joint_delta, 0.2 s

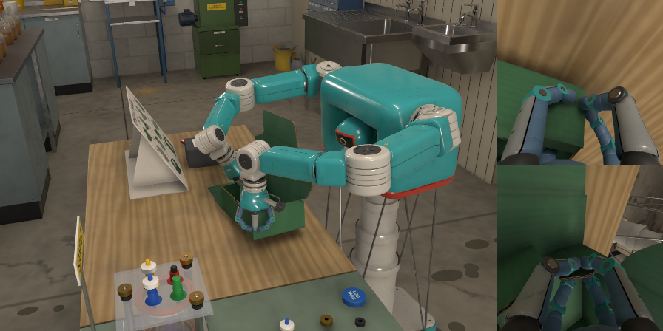R joints 85 29 -80 70 -59 97 98, 417 -83 60, -58 6 -81, -60 64 48, 1, tips 0 -7 122, 8 0 123, 0 7 122, -7 0 122. L joints 85 45 -78 89 -88 81 128, 509 155 64, 1 -4 -100, 38 93 -3, 12, tips 0 6 113, 15 0 118, 0 -19 120, -13 0 117. Torso joints 373. Base. Camera 911 1197 777, -32 -85 -43, -93 37 -3

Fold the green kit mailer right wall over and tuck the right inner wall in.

R500498501498501493507499t500528474i460500456m500462457r538500457 L535500511504524540471505t500509506i501500504m500496503r493500504 B500500500
